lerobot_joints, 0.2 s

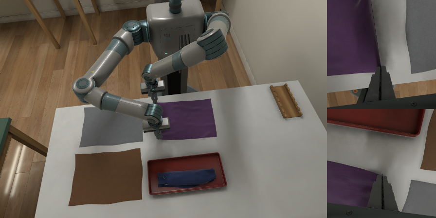R joints 92 37 -95 105 -90 86 -112, 590 -171 901, -1 1 -100, 1 -100 -1, 2. L joints 120 -16 -116 110 110 -51 112, 363 -170 903, 0 0 -100, 0 -100 0, 2. Torso joints 664. Base. Camera 1036 -133 1934, -51 1 -86, 11 99 -6
{"right_j1.pos": 91.5, "right_j2.pos": 36.8, "right_j3.pos": -94.7, "right_j4.pos": 105.1, "right_j5.pos": -89.6, "right_j6.pos": 85.8, "right_j7.pos": -112.1, "right_grip.pos": 1, "left_j1.pos": 119.6, "left_j2.pos": -16.0, "left_j3.pos": -115.7, "left_j4.pos": 109.9, "left_j5.pos": 110.3, "left_j6.pos": -50.9, "left_j7.pos": 112.1, "left_grip.pos": 1, "t1.pos": 664.0, "forward.pos": 0.0, "left.pos": 0.0, "turn_left.pos": 0.0}

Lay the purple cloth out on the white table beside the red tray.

{"right_j1.pos": 91.7, "right_j2.pos": 36.5, "right_j3.pos": -94.7, "right_j4.pos": 104.9, "right_j5.pos": -89.6, "right_j6.pos": 86.0, "right_j7.pos": -111.9, "right_grip.pos": 0, "left_j1.pos": 119.5, "left_j2.pos": -15.6, "left_j3.pos": -115.5, "left_j4.pos": 110.1, "left_j5.pos": 110.4, "left_j6.pos": -51.0, "left_j7.pos": 111.8, "left_grip.pos": 0, "t1.pos": 664.0, "forward.pos": 0.0, "left.pos": 0.0, "turn_left.pos": 0.0}
